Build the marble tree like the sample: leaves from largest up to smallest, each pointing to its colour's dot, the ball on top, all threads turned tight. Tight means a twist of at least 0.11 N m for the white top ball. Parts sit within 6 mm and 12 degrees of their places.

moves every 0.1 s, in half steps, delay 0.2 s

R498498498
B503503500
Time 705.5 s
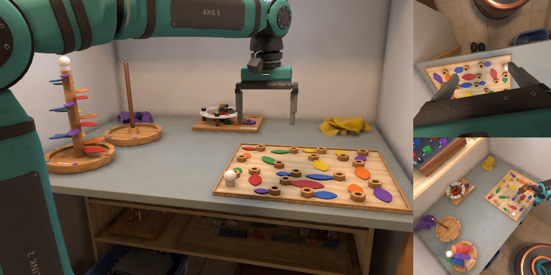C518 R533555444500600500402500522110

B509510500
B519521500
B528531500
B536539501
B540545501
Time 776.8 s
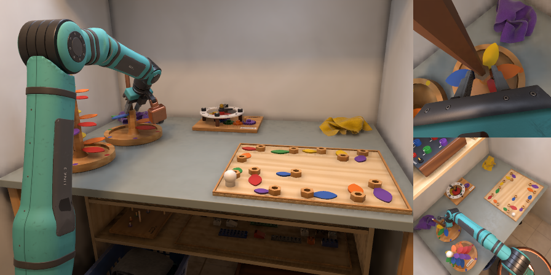C518 R415583608454576545570500571042

hold
hold
R516490483
R536486465
R568482439498504498500
R592484424497508497500
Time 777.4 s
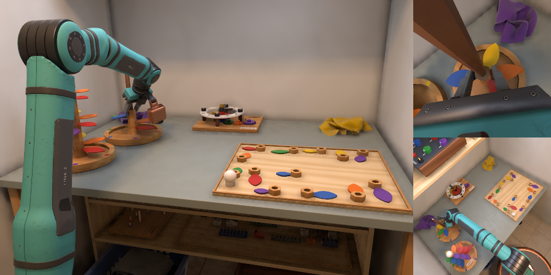C518 R414583607454576545570500571042

R613488412495512495500
R627496405493516494500
R636500402493520492500
R640504401491522492500
R640504401490526492500
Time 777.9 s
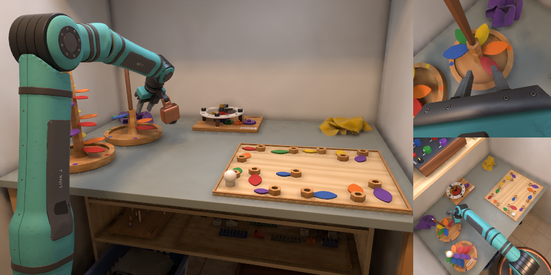C518 R433580593458578546574500567042

R640506401488526491500
R640506401486530491500
R640506401486530491500
R642506402486532491500
R642506402484532490500
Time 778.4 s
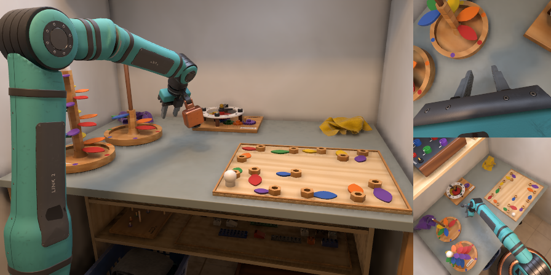C518 R462582573470583547585500553042

R642510402483534492500
R640510401481534492500
R640510399481536494500
R640508399481536494500
R640510399481538494500
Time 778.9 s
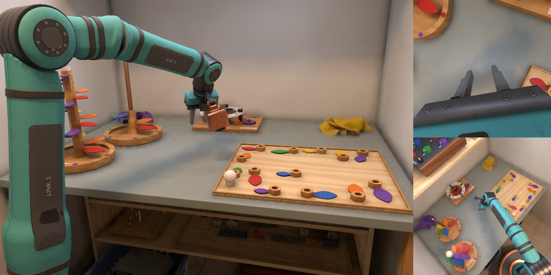C518 R492584553485589543595500533042

R640510399480536496500
R640510399480538496500
R640510399480536498500
R638510399480536498500
R638510399482536500500
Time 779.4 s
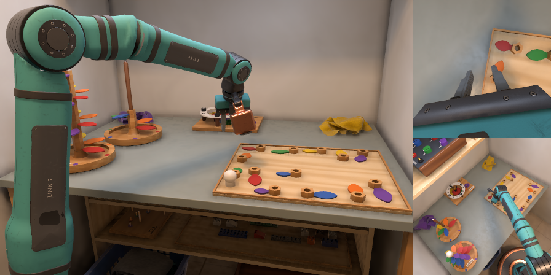C518 R521586532497594533600500507042

R638510399482536500500
R638512399482536500500
R638512399481534502500
R637514399483534502500
R637514399485532503500
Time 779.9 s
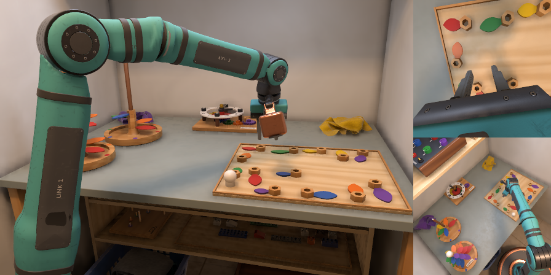C518 R550589512503598520598500482042

R636514400485530503500
R636516400485528505500
R636516400487528505500
R636518400487526503500
R634520402489524504500
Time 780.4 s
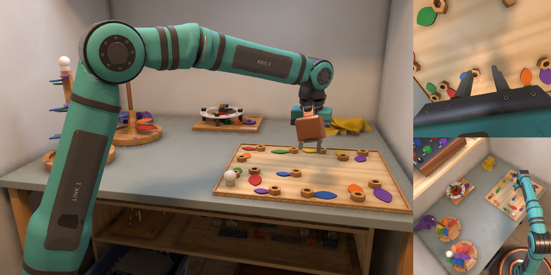C518 R578592491503600508592500461042

R624522410491520502500
R612526418493518503500
R590526434496512501500
R566524451
R539518472498504500500
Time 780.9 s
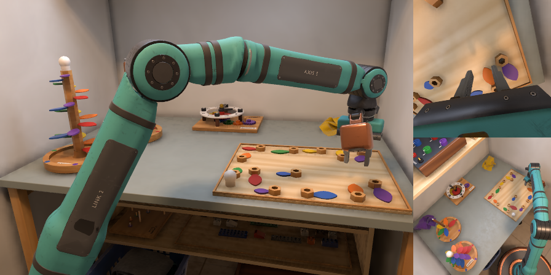C518 R605597472500600501584500446042

R520512484
hold
hold
hold
R498498500
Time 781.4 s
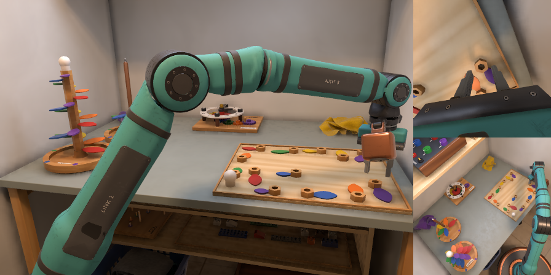C518 R614601465500600499582500443042

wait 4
R496496499
hold
hold
R498496500
hold
hold
R496518499
R496538499502500498500
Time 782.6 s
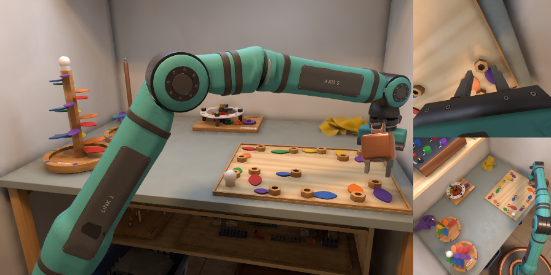C518 R614601466500600499582499443042

R496546499
R498536500
R498518500
R498506500500500500488
hold
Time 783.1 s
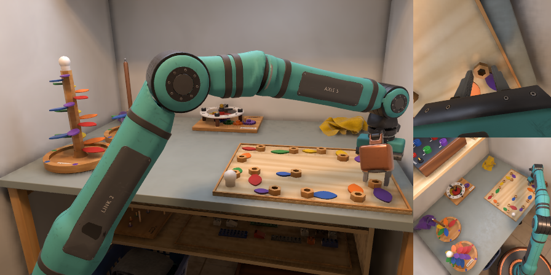C518 R614608466501600500582500443042

hold
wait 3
R490476508
R479456520
R455442550
R433444575
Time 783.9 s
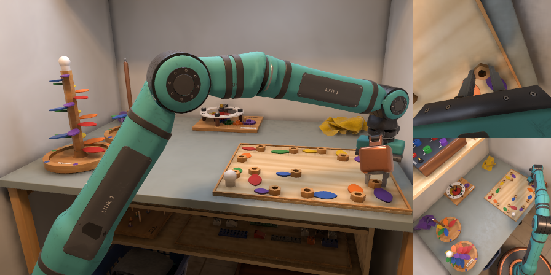C518 R614609466500600500582500443032

R411462601
R400482613
R402506612
R413522600502498500500
R433532575
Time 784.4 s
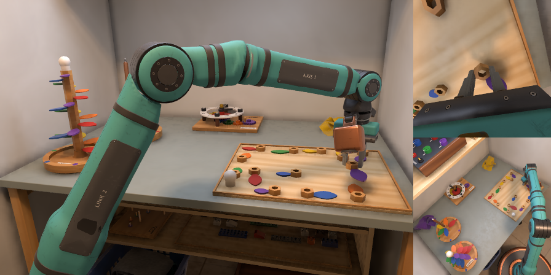C518 R600600482501600500582499443032

R452538551
R471534529
R485526513
R493516505
R496508501
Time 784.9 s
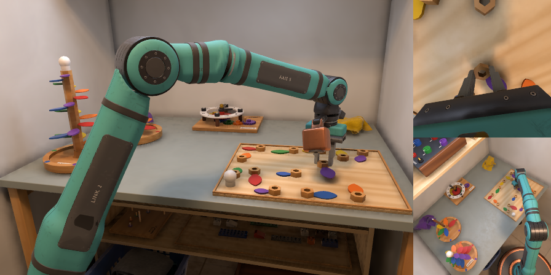C518 R587607497501600500582500443032

hold
R498498500500500500516
hold
hold
hold
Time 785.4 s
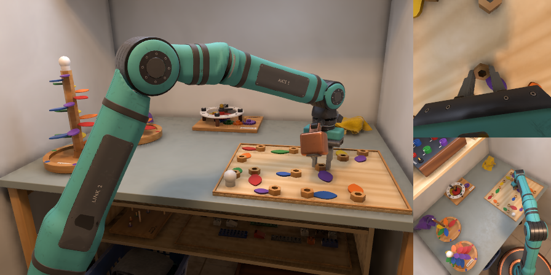C518 R586609498500600500583500444038

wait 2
R498496498500472500500
R498496498500440500500
R498496498500404500500
R498496498500384500500
R498496498500378500500
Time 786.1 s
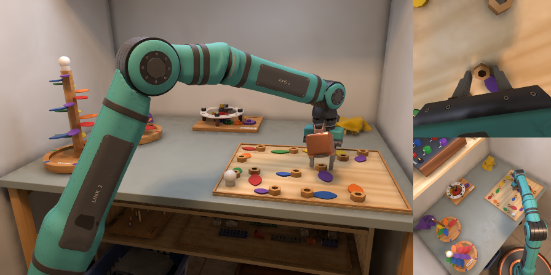C518 R587609498500600500592500460048

R498496498500384500500
R498498498500412500500
R498498498500442498500
hold
R496496499500490498482
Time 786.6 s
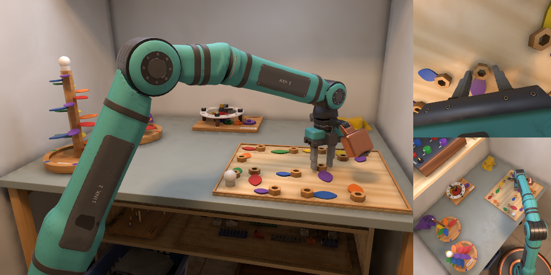C518 R587609498499600500593501537048

hold
R498496500
hold
hold
hold
R489474504
